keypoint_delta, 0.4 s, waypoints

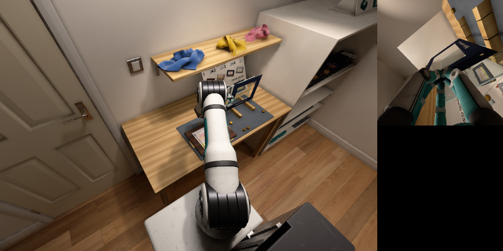R 289 726 838, 85 6 53, -53 2 85, 4, tips 0 -7 146, 8 -1 146, 6 10 145, -6 11 145, -7 -1 148. Base. Head -32 50. Camera 911, 0 77 64, 100 0 0

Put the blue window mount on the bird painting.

R473476410501498504484527519t500522484i470509474m483474476r516475477l534509471 B500500500 E501500
